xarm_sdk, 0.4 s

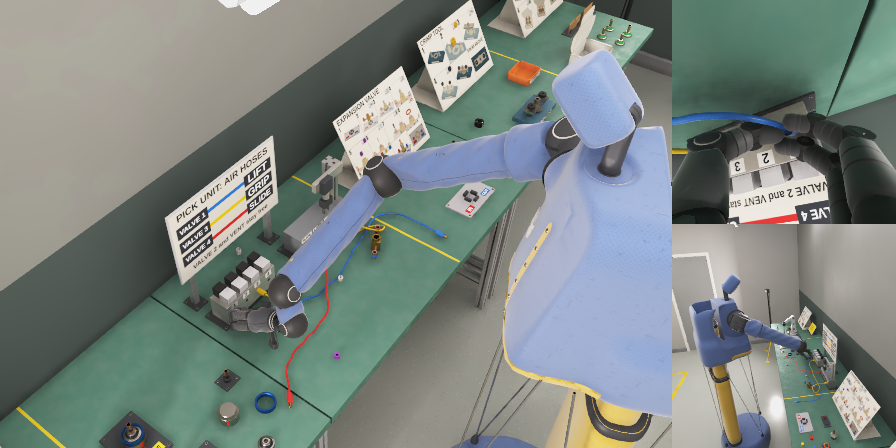R 880 -64 45, 72 -39 -57, 63 70 32, 0, tips 0 -11 158, 15 8 159, -15 -1 157. Camera 312 1094 1699, 17 -68 -71, -97 -24 0
arm.set_servo_cartesian([880.3, -64.4, 44.5, 150.8, 49.2, 115.1])
arm.set_gripper_position(0)
arm.move_thumb(0.0, -11.4, 158.0)
arm.move_index(15.2, 7.5, 158.9)
arm.move_middle(-15.2, -0.8, 156.5)

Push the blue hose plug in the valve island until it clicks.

arm.set_servo_cartesian([873.5, -61.8, 44.9, 150.6, 49.2, 114.9])
arm.move_thumb(0.0, 4.6, 148.4)
arm.move_index(15.2, -5.8, 152.5)
arm.move_middle(-15.2, -6.4, 152.9)
